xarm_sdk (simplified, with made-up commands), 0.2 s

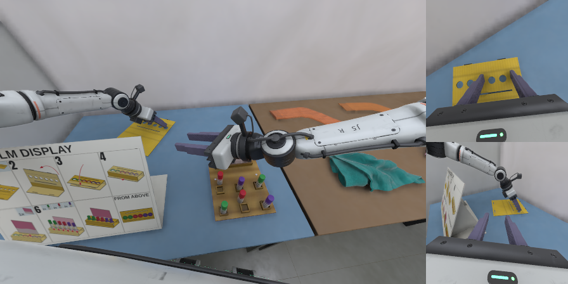R 424 133 179, 29 88 -37, 92 -36 -14, 47. L 666 375 18, 52 -10 -85, -20 -98 -1, 75. Base. Head 8 48. Camera 147 11 500, 66 9 -74, 14 -99 0
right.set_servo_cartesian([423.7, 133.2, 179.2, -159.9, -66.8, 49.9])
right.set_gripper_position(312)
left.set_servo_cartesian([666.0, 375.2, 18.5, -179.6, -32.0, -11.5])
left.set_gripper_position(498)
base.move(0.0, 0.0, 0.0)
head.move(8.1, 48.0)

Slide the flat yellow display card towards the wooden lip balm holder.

right.set_servo_cartesian([424.1, 133.2, 178.9, -159.8, -66.8, 49.9])
left.set_servo_cartesian([661.2, 334.7, 14.9, -180.1, -31.6, -19.3])
left.set_gripper_position(471)
base.move(-0.1, 0.0, 0.0)
head.move(8.0, 47.9)
